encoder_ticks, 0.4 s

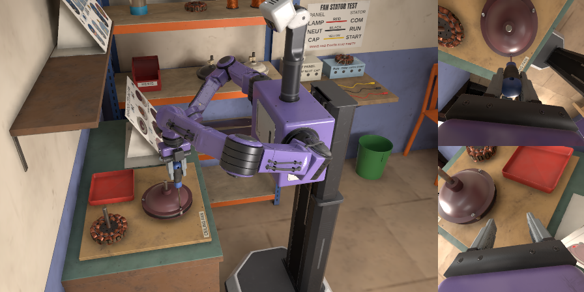R joints 93 82 64 133 41 37 23, 466 -204 88, 57 42 -71, 59 -81 0, 66. L joints 119 27 71 103 85 97 -36, 450 55 220, -1 1 -100, -97 -25 1, 33. Torso joints 735. Base. Camera 510 1072 988, -17 -82 -55, -98 21 -1
3103,2981,2779,3566,2517,2471,2310,66,3402,2359,2856,3223,3015,3153,1641,33,735,0,0,2048

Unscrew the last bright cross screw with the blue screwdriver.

3102,2979,2778,3564,2516,2469,2311,66,3372,2370,2884,3228,2987,3168,2324,0,736,0,0,2048
